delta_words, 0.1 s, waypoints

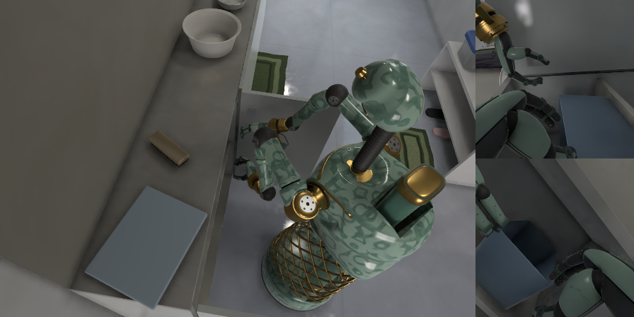R 94 993 768, -37 92 11, -91 -38 16, 38, tips 13 14 104, 18 64 105, 3 65 105. L 45 1021 629, -71 64 29, -13 29 -95, 38, tips 13 -14 104, 18 -64 105, 3 -65 105. Camera 1198, 4 83 56, 100 -5 0

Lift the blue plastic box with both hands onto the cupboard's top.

R down 12 open 1t500500500i500500500m500499500 L down 12 tipaway 0 open 1t500500500i500501500m500500500
